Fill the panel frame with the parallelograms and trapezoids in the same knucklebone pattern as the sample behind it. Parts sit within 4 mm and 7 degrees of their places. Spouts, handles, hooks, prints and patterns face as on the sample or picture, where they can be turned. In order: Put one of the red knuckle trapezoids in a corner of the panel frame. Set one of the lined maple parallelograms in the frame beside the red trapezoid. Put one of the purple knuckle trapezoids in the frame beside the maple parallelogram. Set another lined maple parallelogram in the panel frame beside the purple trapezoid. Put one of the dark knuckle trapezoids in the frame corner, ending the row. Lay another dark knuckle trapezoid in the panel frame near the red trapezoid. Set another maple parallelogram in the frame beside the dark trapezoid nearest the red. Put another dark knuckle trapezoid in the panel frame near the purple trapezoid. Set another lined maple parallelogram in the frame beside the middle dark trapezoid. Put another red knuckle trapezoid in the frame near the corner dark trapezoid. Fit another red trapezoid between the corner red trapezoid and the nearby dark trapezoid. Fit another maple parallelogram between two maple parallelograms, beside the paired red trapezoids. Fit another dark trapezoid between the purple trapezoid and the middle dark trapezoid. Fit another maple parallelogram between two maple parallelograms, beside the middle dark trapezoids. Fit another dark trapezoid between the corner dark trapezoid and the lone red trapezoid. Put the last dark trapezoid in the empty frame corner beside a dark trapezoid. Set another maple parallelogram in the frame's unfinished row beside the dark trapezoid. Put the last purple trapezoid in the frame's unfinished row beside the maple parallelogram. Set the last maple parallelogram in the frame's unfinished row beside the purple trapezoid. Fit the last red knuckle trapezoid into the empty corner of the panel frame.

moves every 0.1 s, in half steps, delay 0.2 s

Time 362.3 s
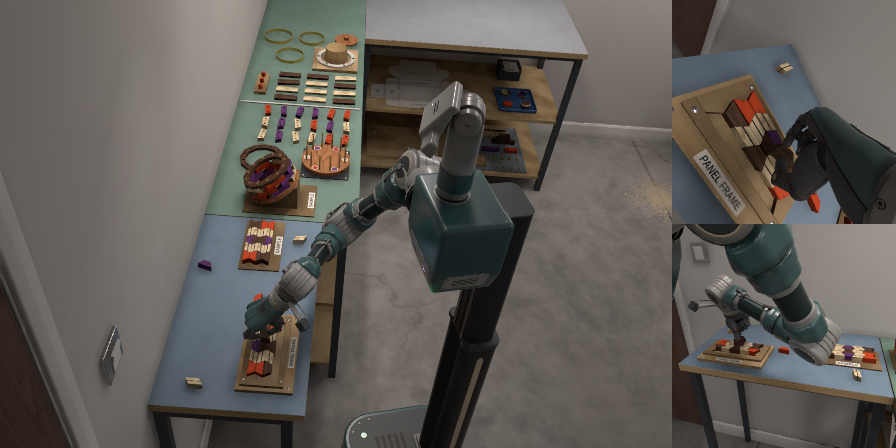C542 R475842516506597522405512471007t518531607i518561608m507545562r490542556l478542551e523810589

R526516442500528502500
R518512462500520502500
R510508482500512500500
hold
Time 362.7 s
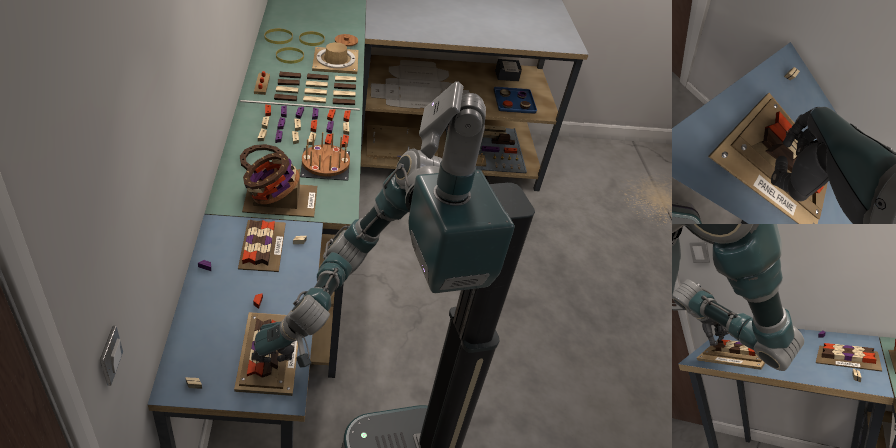C542 R482844500510598520401511495007t518531607i518561608m507545562r490542556l478542551e525814570

hold
hold
hold
hold
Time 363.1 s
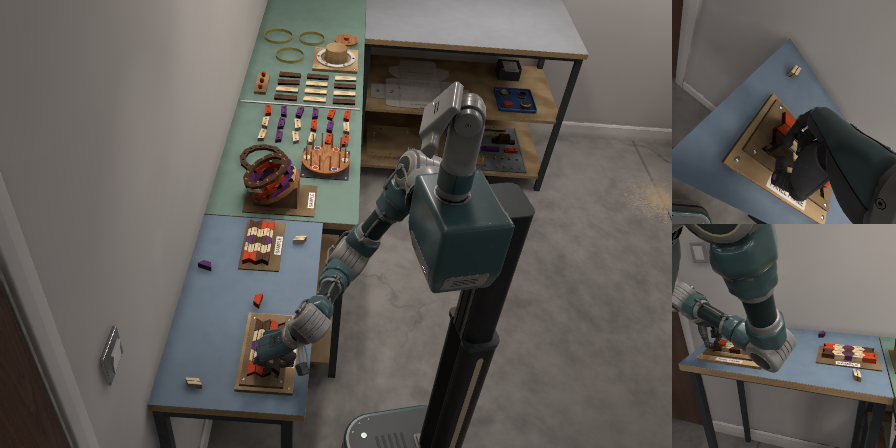C542 R483845498511598519401511501007t518531607i518561608m507545562r490542556l478542551e526815566

R500500498
hold
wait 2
R502500500498500498500
R502500500494502490500
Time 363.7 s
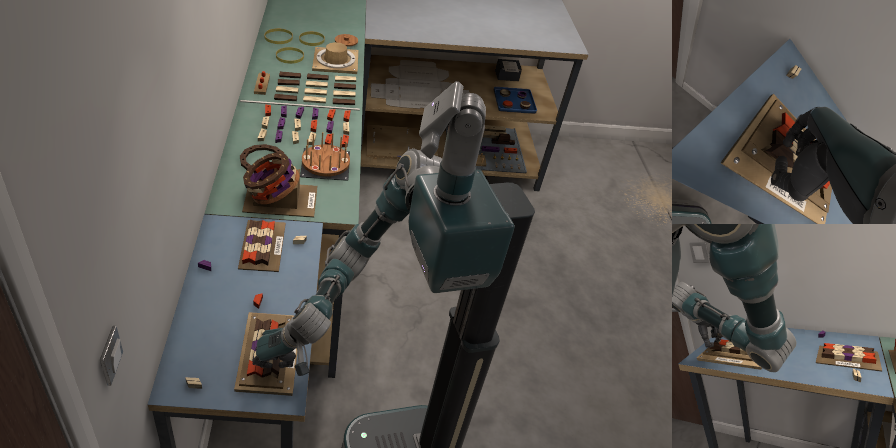C542 R483845498511598519401511500007t518531607i518561608m507545562r490542556l478542551e526815566

R500500502492504482500
R500502502494504486500
R500506500
R498510500
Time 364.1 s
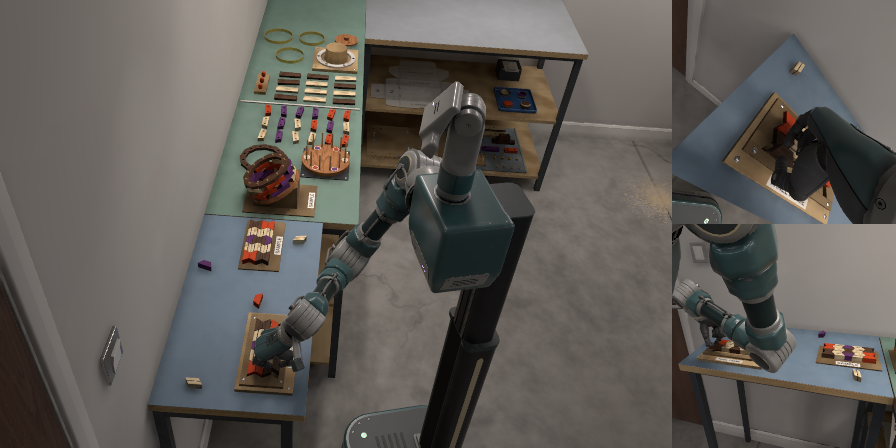C542 R483845498519597515402519501007t518531607i518561608m507545562r490542556l478542551e526815566

R496510500
R496508500
hold
R502502498
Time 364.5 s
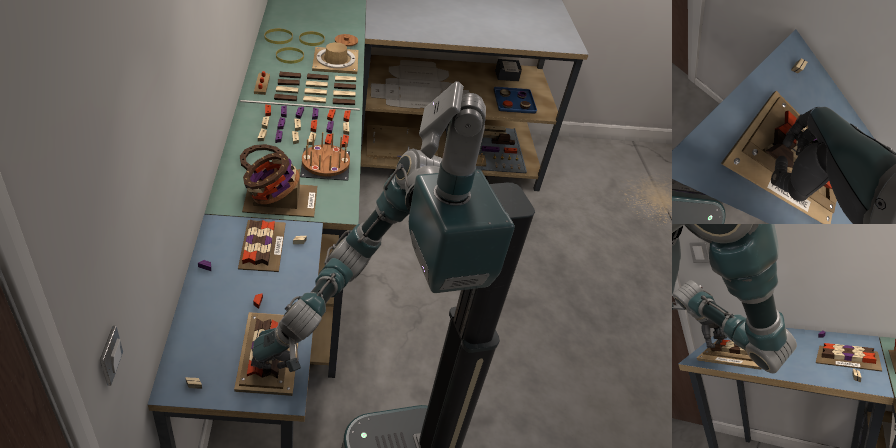C542 R482847498520597515402520502007t518531607i518561608m507545562r490542556l478542551e527815566

hold
hold
R502500498
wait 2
Rt499505497r500501500
R502498498t500502499i501497499
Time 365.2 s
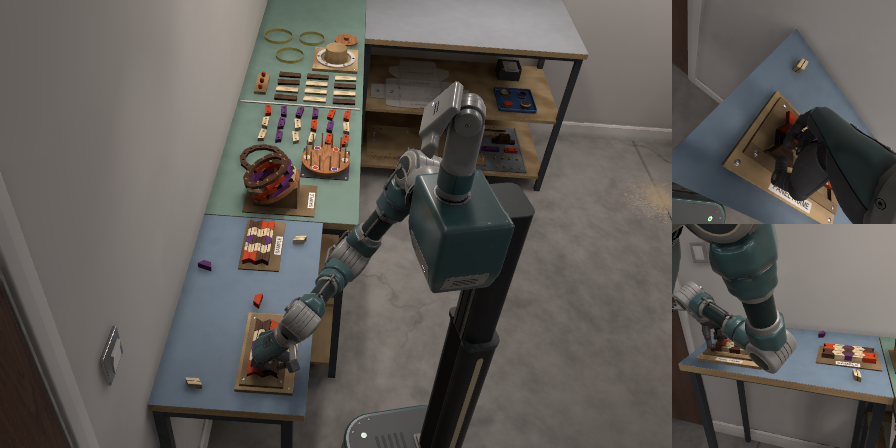C542 R482848498520597515402520502007t518531607i518561608m507545562r490542556l478542551e527815566

R502492498t500499500i500501500r500499500
R500486498500498500500r500499500
R492480496498486502500t500498500i499502500
R482478494498472504500t500497500i499504500m500500501r500500501l500500501
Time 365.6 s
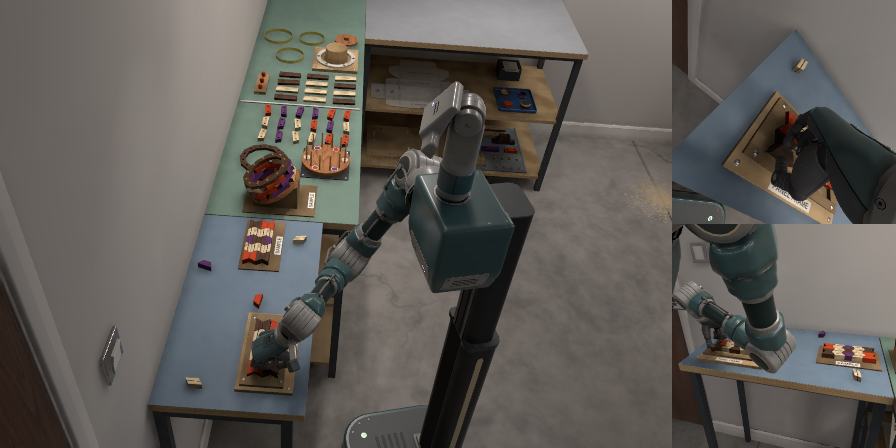C542 R482847498520597515402520502008t518531607i518561608m507545562r490542556l478542551e527815566

R466484492496458504500t499492501i499509500m500499505r500500503l500499504
R448492488494448506500t499494501m500498507r500499503l501497504
R432498486492440506500t499496500m500498508r500499507l501499504
R426500484490434506500t500499499m499500506r500499505e452464540
